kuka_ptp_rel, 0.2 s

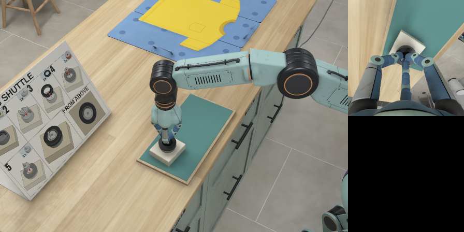R joints -47 58 41 -6 77 -150, 454 496 83, -1 -3 -100, -95 -32 2, 5, tips 0 -16 146, 7 3 146, -7 3 146. Torso joints 282. Base. Camera -265 991 1126, 55 -40 -74, -59 -81 0

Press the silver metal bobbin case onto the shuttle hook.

PTP_REL {A1 -0.01, A2 -0.06, A3 0.17, A4 -0.01, A5 -0.12, A6 0.03}
GRIP(5.1)
